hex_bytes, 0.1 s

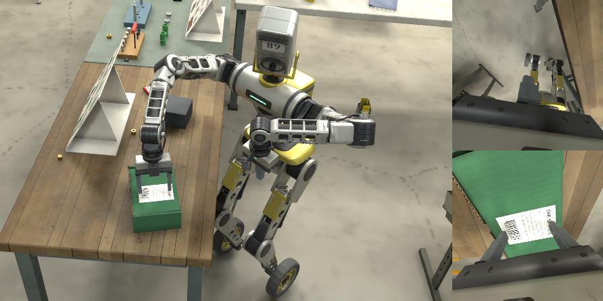R -148 1242 1257, 6 99 -13, 98 -3 19, 86. L 192 1148 1243, 12 98 13, -71 -1 70, 0. Base. Camera 2199, 5 65 76, 100 -7 0

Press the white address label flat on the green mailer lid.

8077FF83280080080038E800800800800800800FFF800800800
